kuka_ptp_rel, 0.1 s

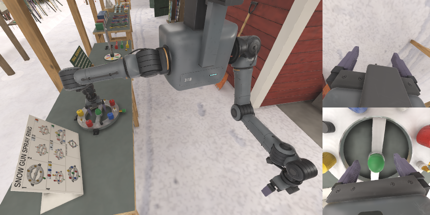R joints 131 99 79 82 60 -2 83, -271 -605 46, 0 0 -100, -13 99 0, 93. L joints 20 -1 -6 82 4 -102 1, 542 206 48, 0 0 -100, 0 -100 0, 94. Torso joints 530. Base. Camera 641 -354 832, -70 18 -69, 28 96 -3

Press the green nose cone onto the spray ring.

R: GRIP(94.0)
